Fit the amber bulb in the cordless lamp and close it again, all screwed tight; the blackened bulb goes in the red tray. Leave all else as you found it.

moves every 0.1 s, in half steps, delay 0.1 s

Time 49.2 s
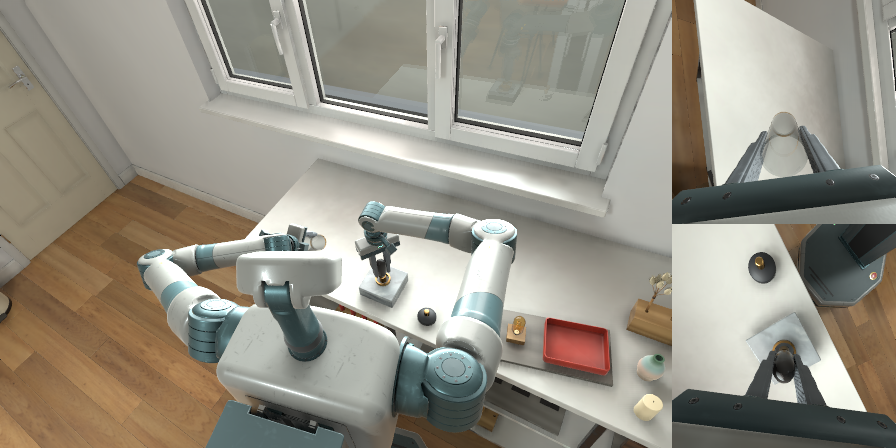C546 R490791462500600500415500447031e562711418 L432782494520574564537434565058e335723433

R503498495500348500500e496476507
R503498495500348500500
R503498495500348500500
R503496495500348500500
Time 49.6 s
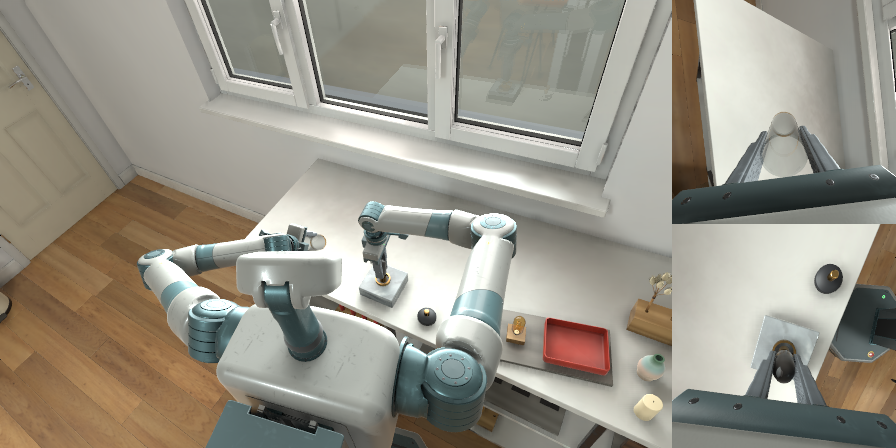C546 R490791462500600500481500402031e562707418 L431782494520574564537434565058e335722433

R503496495500348500500e495482505
R503496497500348500500
R503496497500348500500
R503496497500348500500e495480505
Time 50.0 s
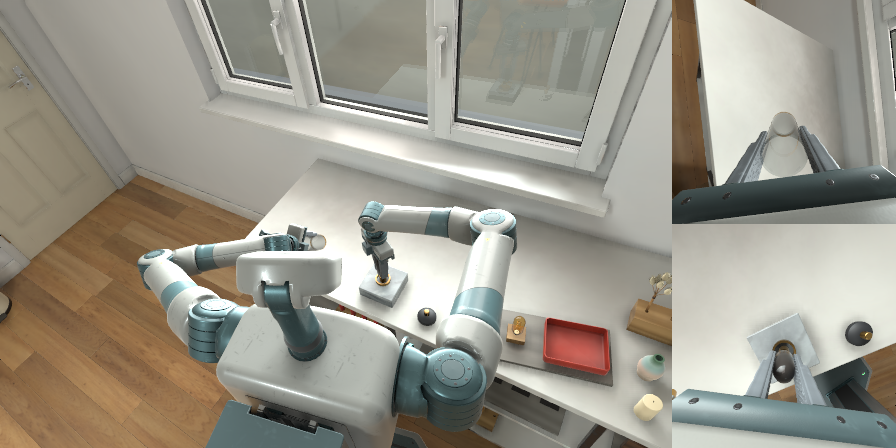C546 R490791462500600500560500420031e562705419 L432782494520574564537434565058e335722433

R501496498500348500500
R501496498500348500500
R501496498500348500500
R501496498500350500500e495488504
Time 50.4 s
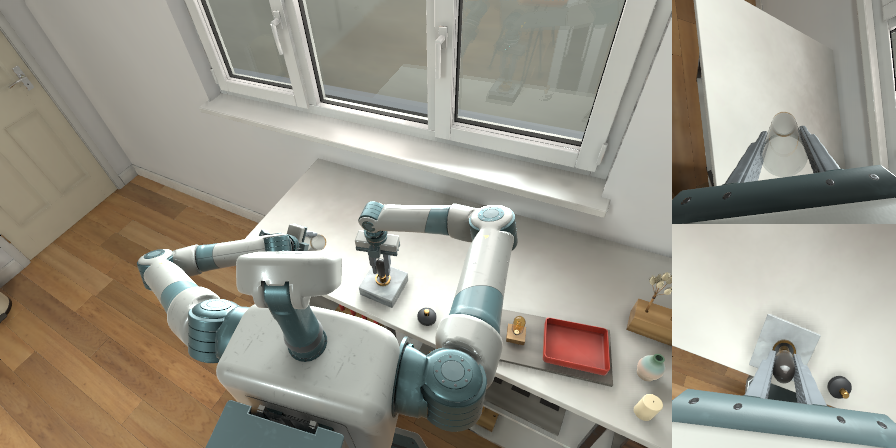C546 R490791462500600500599500490031e561702419 L432782494520574564537434565058e336723433

R501496498500356500500
R501498498500394500500
hold
R501498498500474500500
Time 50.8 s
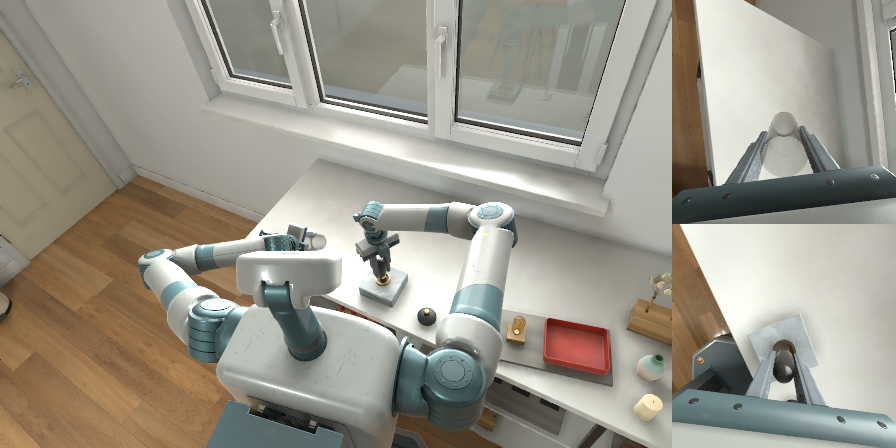C546 R490791462500600500582500557031e561701420 L432782494520574564537434565058e336722433

hold
hold
hold
R501498498500500500510
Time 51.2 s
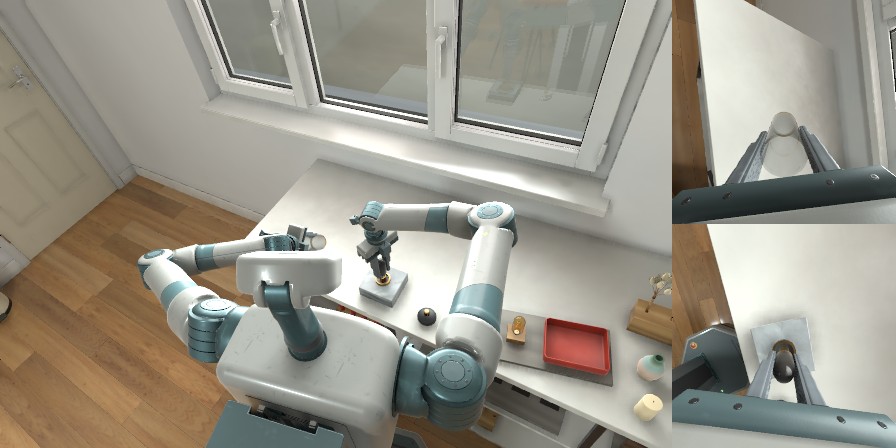C546 R490791462500600500578500562031e561700420 L432782494520574564537434565058e336722433

R501498498500510500509
R501498498500548500500e498502501
R501498498500592500500
R501498498500624500500
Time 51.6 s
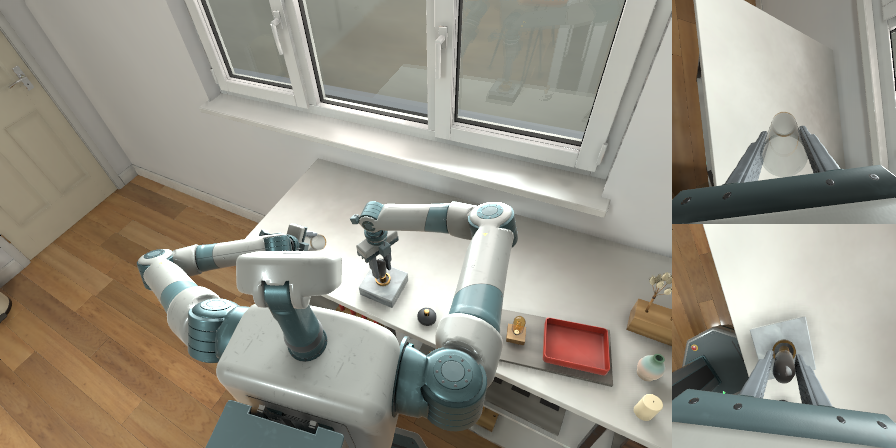C546 R490791462500600500586500551040e561701420 L432782494520574564537434565058e336722433

R501498498500642500500e499514498
R501498498500648500500
R501498496500650500500
R501498496500650500500e499516498
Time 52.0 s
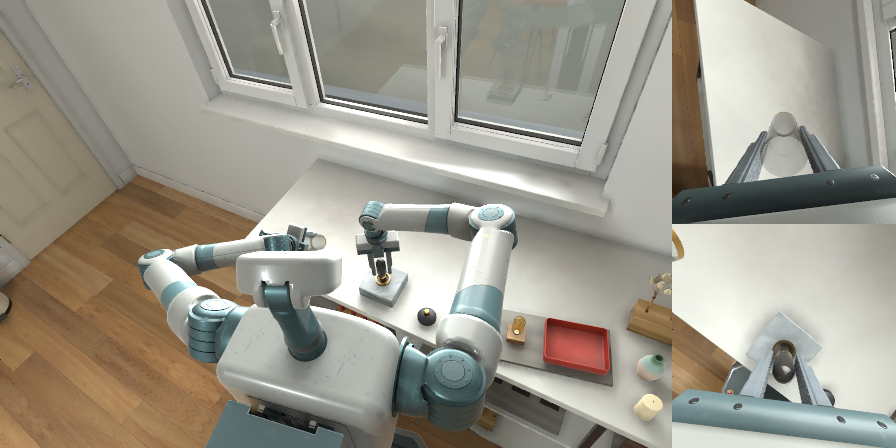C546 R490791462500600500599500489040e562702419 L432782494520574564537434565058e336722433

R501498498500650500500
R501498498499650498500
R501498498499650498500e496514499
R501498498500650500500
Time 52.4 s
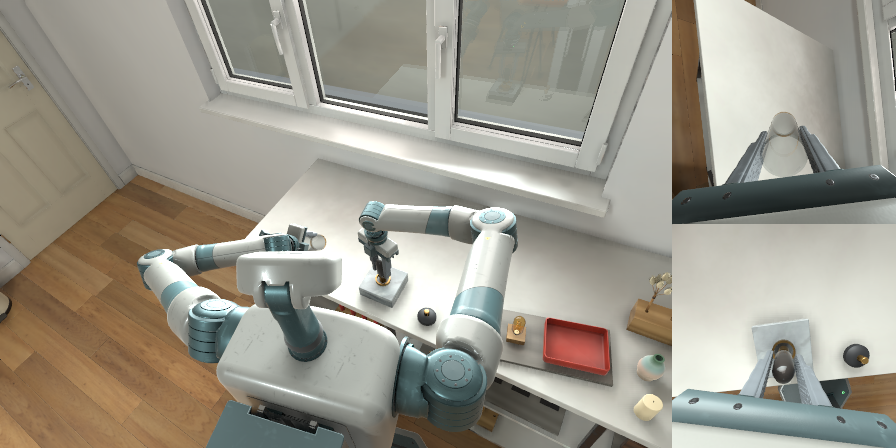C546 R490791462500600500559500420040e562705419 L432782494520574564537434565058e335722433

R499498498500652500500
R501498496500652500500
R501498498500652500500e499520496
R501498498499650498500
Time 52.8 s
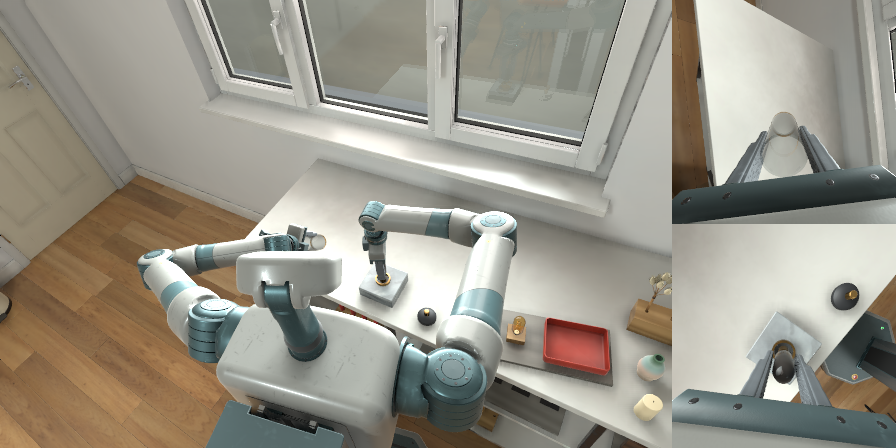C546 R490790462500600500471500404040e562708418 L432782494520574564537434565058e335722433

R501498498500650500500
R501498498500650500500
R501498498500650500500e500524494
R501498498500652500500
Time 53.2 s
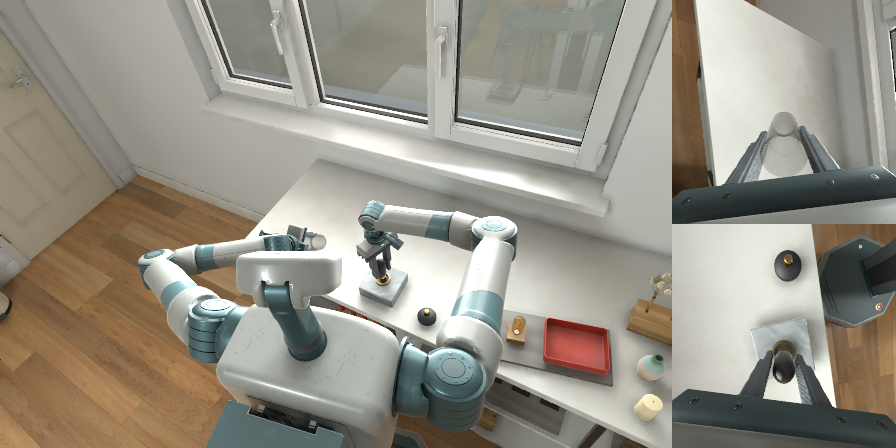C546 R490790462500600500410500456040e562712417 L432782494520574564537434565058e335722433

R501498498500652500500
R501498498500652500500e495526495
R501500496500650500500
R501498498500650500500
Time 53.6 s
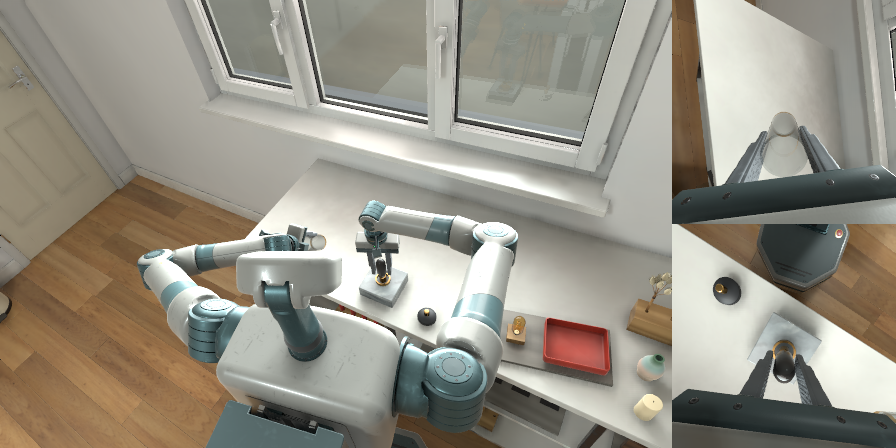C546 R490790462500600500404500527040e562715416 L432782494520574564537434565058e336722433

R501498498500650500500e494530493
R501498498500650500500
R501498498500644500500
R501498498500606500500
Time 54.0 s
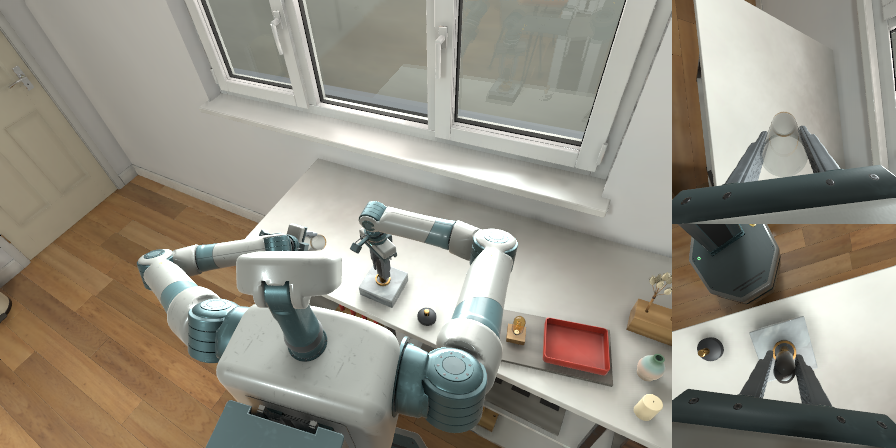C546 R490790462500600500463500593040e562721415 L432782494520574564537434565058e336722433

R501498498500560500486
R501498498
hold
hold
